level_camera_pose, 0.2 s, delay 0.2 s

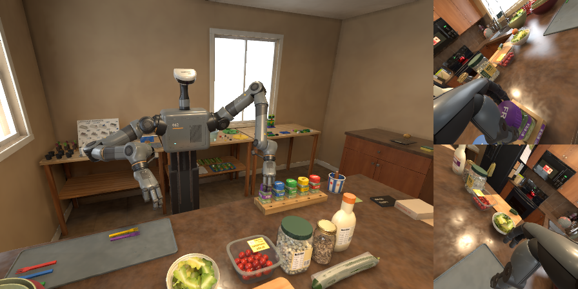R -257 498 745, 1 100 0, 62 -1 -79, 70, tips 17 3 124, 27 90 125, 6 90 125, -13 40 67. L 272 574 1009, 0 100 0, 10 0 100, 52, tips 17 -10 124, 26 -77 125, 6 -80 125, -13 -40 66. Base. Camera 701, 0 32 95, 100 -1 0
R436625436501600500562499421070t500500500i500500500m500500500r500500500 L568644502500600500510500600052t500500500i500500500m500500500r500500500 B500500500

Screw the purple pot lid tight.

R436624436501600500562499421070 L568643502499600500515500599034t501477497i499512498m500512498r500500495
